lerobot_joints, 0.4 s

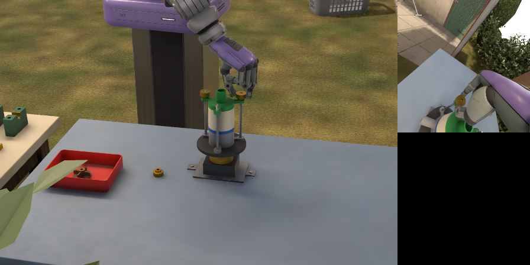R joints -34 90 112 31 -69 -59, 536 442 1002, 1 0 -100, 6 100 0, 6, tips 15 30 122, 15 67 123, 6 36 87, -9 31 78, -18 32 70. Torso joints 702. Base. Camera 1735 777 1561, -83 -30 -47, -33 94 -2
{"j1.pos": -33.8, "j2.pos": 90.2, "j3.pos": 112.1, "j4.pos": 30.7, "j5.pos": -68.6, "j6.pos": -58.9, "grip.pos": 7, "thumb_x.pos": 15.0, "thumb_y.pos": 29.9, "thumb_z.pos": 122.2, "index_x.pos": 15.1, "index_y.pos": 66.6, "index_z.pos": 122.8, "middle_x.pos": 6.0, "middle_y.pos": 36.0, "middle_z.pos": 86.5, "ring_x.pos": -8.8, "ring_y.pos": 31.4, "ring_z.pos": 78.1, "little_x.pos": -18.2, "little_y.pos": 31.8, "little_z.pos": 69.7, "t1.pos": 702.0, "forward.pos": 0.0, "left.pos": 0.0, "turn_left.pos": 0.0}

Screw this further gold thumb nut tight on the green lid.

{"j1.pos": -33.7, "j2.pos": 90.1, "j3.pos": 113.3, "j4.pos": 31.2, "j5.pos": -68.8, "j6.pos": -59.0, "grip.pos": 0, "thumb_x.pos": 17.4, "thumb_y.pos": 50.3, "thumb_z.pos": 114.7, "index_x.pos": 18.6, "index_y.pos": 47.4, "index_z.pos": 117.8, "middle_x.pos": 7.0, "middle_y.pos": 33.9, "middle_z.pos": 82.2, "ring_x.pos": -8.6, "ring_y.pos": 30.4, "ring_z.pos": 74.2, "little_x.pos": -16.2, "little_y.pos": 30.8, "little_z.pos": 65.8, "t1.pos": 702.0, "forward.pos": 0.1, "left.pos": -0.2, "turn_left.pos": 0.0}
